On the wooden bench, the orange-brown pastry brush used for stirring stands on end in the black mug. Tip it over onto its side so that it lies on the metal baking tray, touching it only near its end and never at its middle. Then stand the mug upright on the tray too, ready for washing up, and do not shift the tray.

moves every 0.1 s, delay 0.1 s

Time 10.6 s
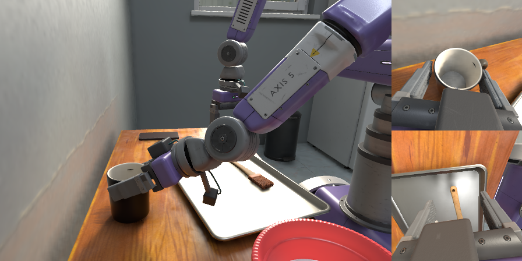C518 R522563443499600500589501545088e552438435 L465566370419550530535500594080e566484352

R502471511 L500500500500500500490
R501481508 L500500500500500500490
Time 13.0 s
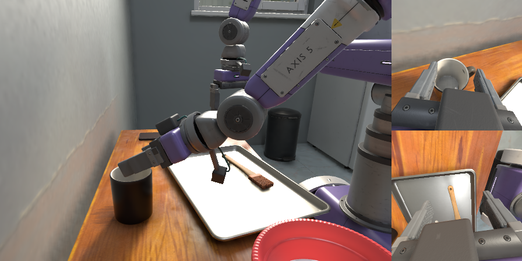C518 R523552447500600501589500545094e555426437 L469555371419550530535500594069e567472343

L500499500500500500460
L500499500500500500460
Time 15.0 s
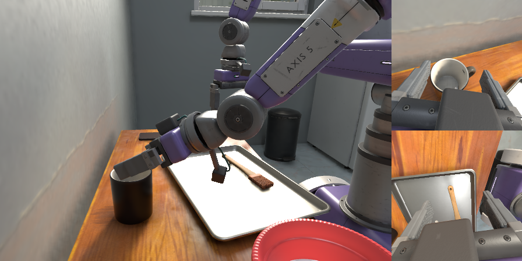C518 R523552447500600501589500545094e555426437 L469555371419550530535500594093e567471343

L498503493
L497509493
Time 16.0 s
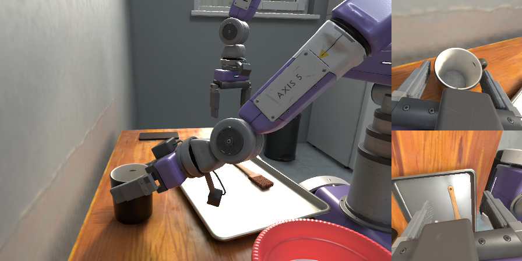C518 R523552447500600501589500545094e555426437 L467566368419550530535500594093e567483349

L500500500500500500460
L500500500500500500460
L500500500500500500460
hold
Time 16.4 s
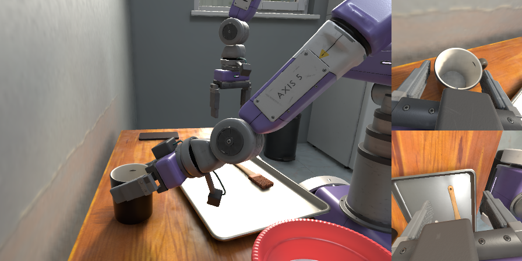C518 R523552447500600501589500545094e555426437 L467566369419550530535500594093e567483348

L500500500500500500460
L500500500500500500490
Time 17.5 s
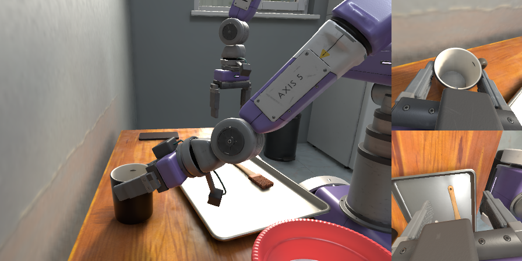C518 R523552447500600501589500545094e555426437 L468565369419550530535500594079e568481347

L508474504
L505484503
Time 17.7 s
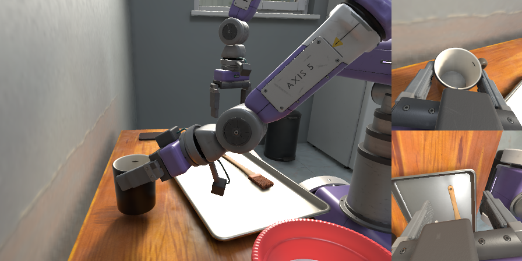C518 R523551447500600501589500545094e555426437 L469559369419550530535500594079e569476342

L502494502
hold
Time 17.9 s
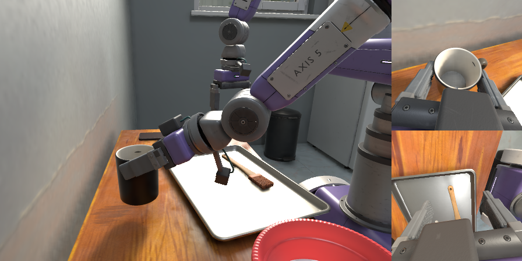C518 R523552447500600501589500545094e555426437 L471555370419550530535500594079e569472340

hold
L506499503
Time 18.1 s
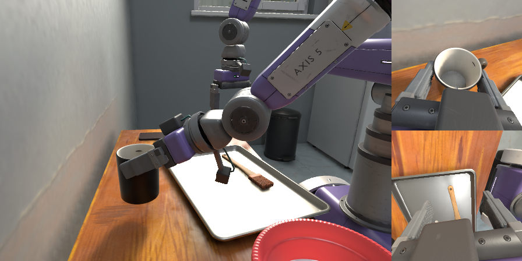C518 R523552447500600501589500545094e555426437 L471555370419550530535500594079e569472340

L514500507
L526500512
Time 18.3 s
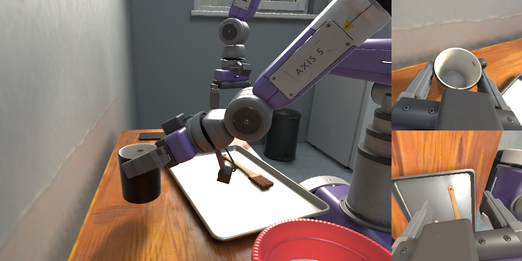C518 R523552447500600501589500545094e555426437 L472555371419550530535500594079e569471340

L535501516
L542502519
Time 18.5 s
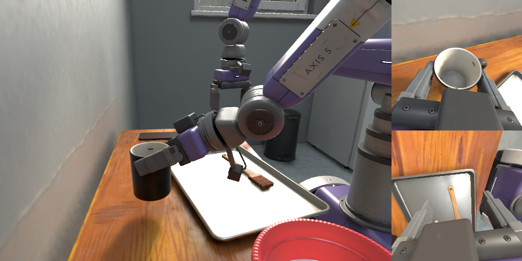C518 R523552447500600501589500545094e555426437 L478555374419550530535500594079e569468340

L544502521
L544501521
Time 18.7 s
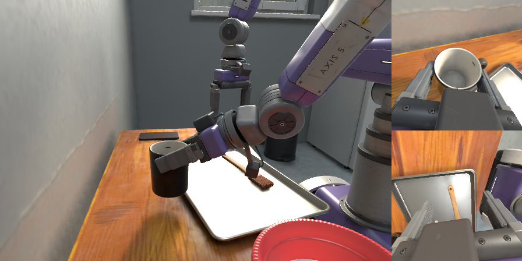C518 R523552447500600501589500545094e555426437 L487556378419550530535500594079e568464339

L544502520
L542503520
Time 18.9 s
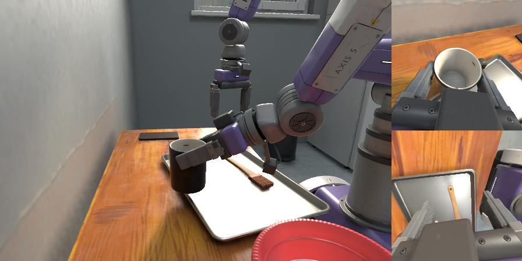C518 R523552447500600501589500545094e555426437 L497556383419550530535500594079e568461339

L538505518
L529510515
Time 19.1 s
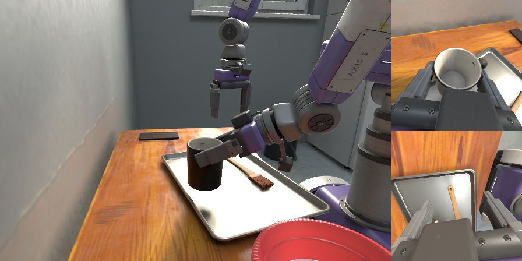C518 R523552447500600501589500545094e555426437 L505557387419550530535500594079e568461339

L520515510
L512516505
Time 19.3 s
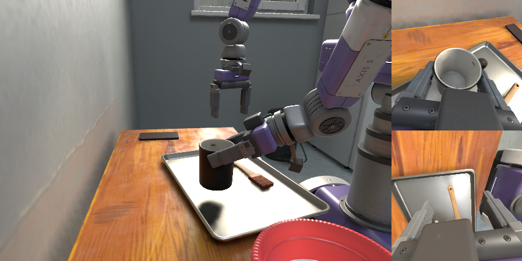C518 R523552447500600501589500545094e555426437 L511560390419550530535500594079e568463339

L506513503
L502508501
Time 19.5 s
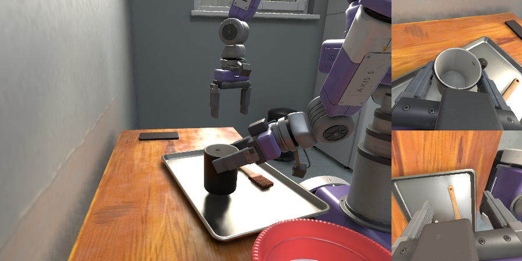C518 R523552447500600501589500545094e555426437 L513563391419550530535500594079e568466340

L500504500
hold
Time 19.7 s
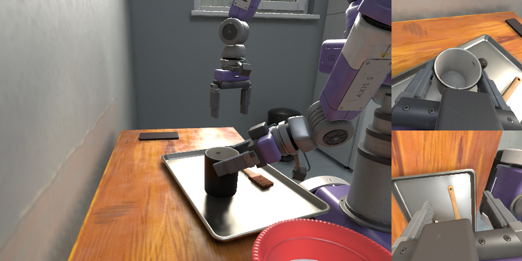C518 R523552447500600501589500545094e555426437 L513565391419550530535500594079e569468340

hold
L500501500500500500515
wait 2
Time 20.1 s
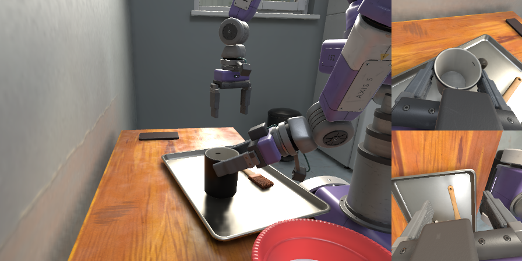C518 R523552447500600501589500545094e555426437 L513565391419550530535501594079e569469340

hold
hold
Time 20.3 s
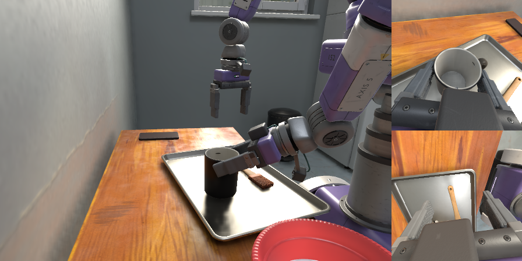C518 R523552447500600501589500545094e555426437 L513565391419550530535501594087e569469340

hold
L501499500
L503497499
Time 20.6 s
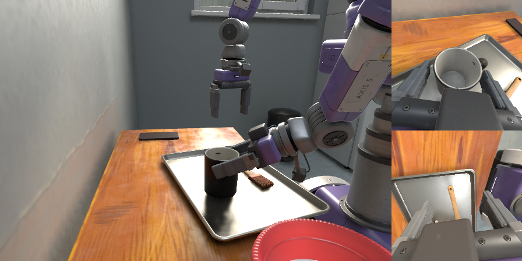C518 R523552447500600501589500545094e555426437 L513565391419550530535500594094e569469340

L506493498
L512484495
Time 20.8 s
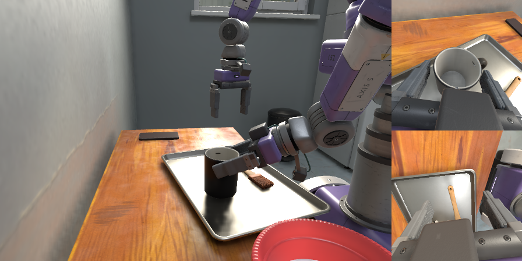C518 R523552447500600501589500545094e555426437 L514564391419550530535500594094e569468340

L517474492
L521466491
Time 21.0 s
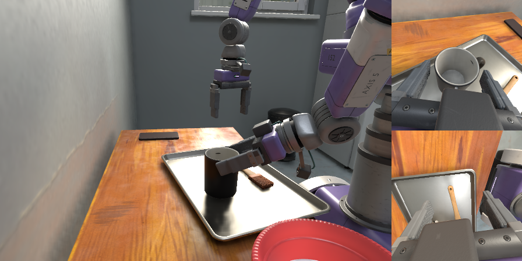C518 R523552447500600501589500545094e555426437 L516561390419550530535500594094e569466338

L523461491
L523460491
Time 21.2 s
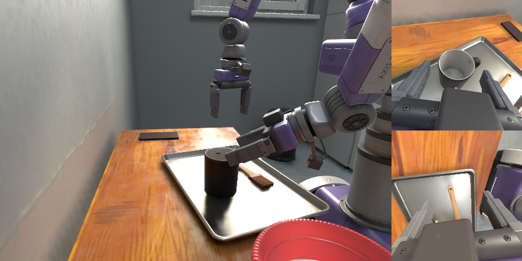C518 R523552447500600501589500545094e555426437 L520554388419550530535500594094e571459335

L521462492
L515471494
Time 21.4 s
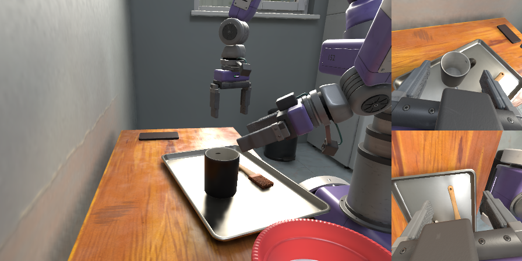C518 R523552447500600501589500545094e555426437 L526546386419550530535500594094e573451332

L509481497
L504491499
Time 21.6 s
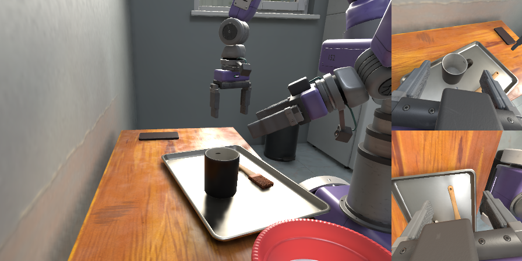C518 R523552447500600501589500545094e555426437 L529539385419550530535501594094e576444331

hold
L500500500
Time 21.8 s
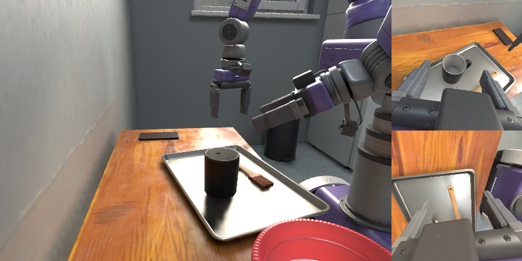C518 R523552447500600501589500545094e555426437 L530537385419550530535500594094e577442330

hold
hold
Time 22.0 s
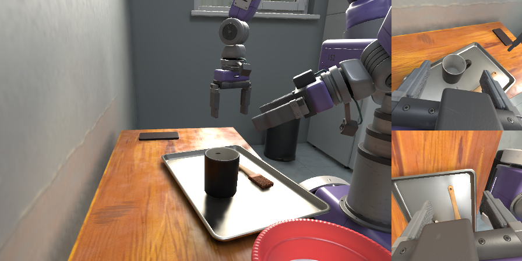C518 R523552447500600501589500545094e555426437 L530537385419550530535500594094e577442330

hold
hold
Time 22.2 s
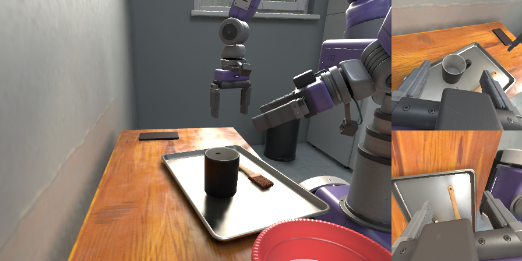C518 R523552447500600501589500545094e555426437 L530537385419550530535500594094e577442330

hold
hold
